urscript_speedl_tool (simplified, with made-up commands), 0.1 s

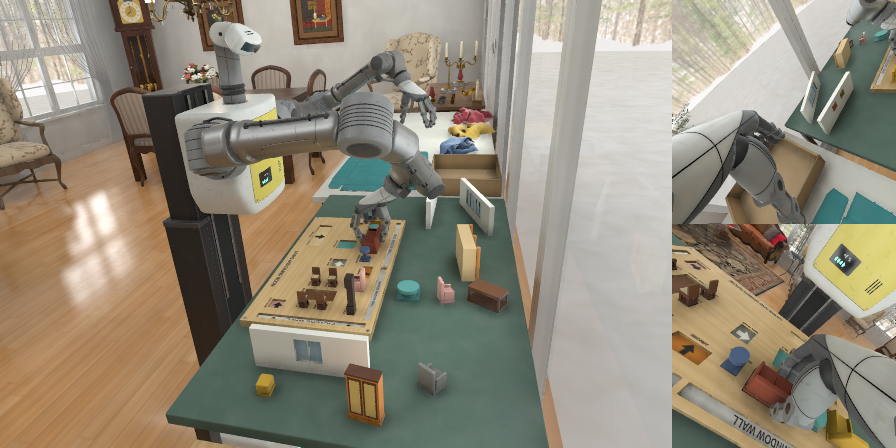R 57 553 1127, 1 100 1, -96 0 27, 35, tips 14 24 134, 26 75 135, 7 76 135, -11 47 60. L 258 360 1655, 0 100 0, -71 0 70, 104, tips 9 10 133, 25 -112 135, 7 -113 135, -11 -113 131. Base. Camera 596, -3 41 91, 100 8 0

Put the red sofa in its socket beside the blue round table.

right: speedl(in_tool([0.004, 0.003, 0.029, 0.00, 0.00, 0.00]), a=5)
right: rq_move(205)
right: set_thumb([0.000, 0.000, 0.000])
right: set_index([0.000, 0.000, 0.000])
right: set_middle([0.000, 0.000, 0.000])
right: set_ring([0.000, 0.000, 0.000])
left: speedl(in_tool([0.000, 0.000, 0.000, 0.00, 0.00, 0.00]), a=5)
left: rq_move(0)
left: set_thumb([0.000, 0.000, 0.000])
left: set_index([0.000, 0.000, 0.000])
left: set_middle([0.000, 0.000, 0.000])
left: set_ring([0.000, 0.000, 0.000])
set_base([0.000, 0.000, 0.00])
